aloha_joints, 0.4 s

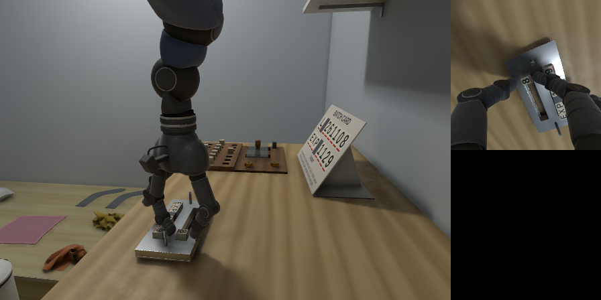R joints 93 125 -127 125 -62 -21 19, 153 -681 845, 0 0 -100, 40 92 0, 74, tips 0 -27 177, 15 22 178, -15 118 160. Torso joints 836. Base. Camera -299 -848 1122, 94 18 -27, 19 -98 -1
[1.626, 2.182, -2.212, 2.181, -1.077, -0.360, 0.332, 0.49, 0.000, -0.027, 0.177, 0.015, 0.022, 0.178, -0.015, 0.118, 0.160, 0.836, 0.000, 0.000, 0.000]

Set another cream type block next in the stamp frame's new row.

[1.619, 2.189, -2.167, 2.203, -1.117, -0.347, 0.356, 0.47, 0.000, -0.024, 0.177, 0.015, 0.020, 0.178, -0.015, 0.119, 0.160, 0.837, 0.000, 0.000, 0.000]
